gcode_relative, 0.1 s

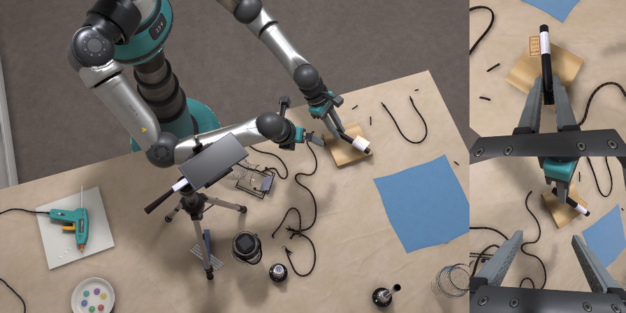R 535 -14 156, 31 37 -87, 89 20 41, 80. L 597 104 57, 60 -11 -79, -12 -99 5, 16. Camera 715 -616 1582, -22 31 -93, 87 49 -5

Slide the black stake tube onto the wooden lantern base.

T2 G91 G1 X-0.7 Y0.1 Z-6.1 A0.0 B0.0 C0.0 S8.8
